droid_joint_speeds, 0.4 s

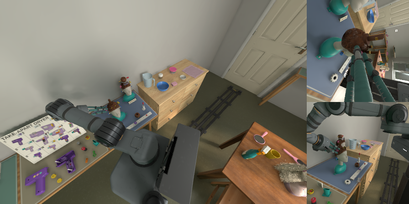R joints -5 4 79 61 -77 101 4, 547 -191 237, -45 -72 -53, 5 -62 79, 26. Torso joints 910. Base. Camera -31 99 977, 24 -56 -79, -92 -39 0

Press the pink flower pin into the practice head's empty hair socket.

[-0.01, 0.00, -0.04, 0.08, 0.02, -0.04, 0.05, 1.00, 0.000, 0.000, 0.000, 0.000]
